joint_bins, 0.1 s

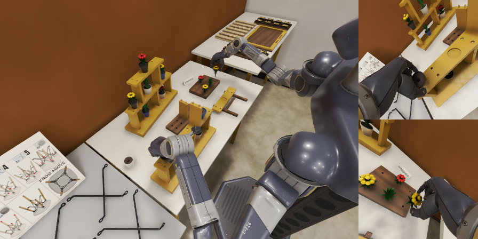R joints 59 64 -48 49 59 -64 -27, 601 -539 140, 4 -1 -100, 100 0 4, 31, tips 15 14 124, 15 75 126, 6 45 67, -10 41 59, -22 41 53. L joints 73 76 -83 114 65 -68 26, 468 247 201, -1 0 -100, -97 26 1, 30, tips 15 -15 125, 15 -75 126, 7 -45 62, -11 -43 56, -22 -42 51. Torso joints 520. Base. Camera 202 530 846, 37 -55 -74, -84 -54 -2

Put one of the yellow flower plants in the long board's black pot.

126 130 126 139 126 121 139 42 128 128 128 128 128 128 128 128 128 128 128 128 128 128 128 128 131 132 129 132 125 128 133 128 132 128 128 123 128 128 129 130 128 127 127 128 128 131 127 128 128 128
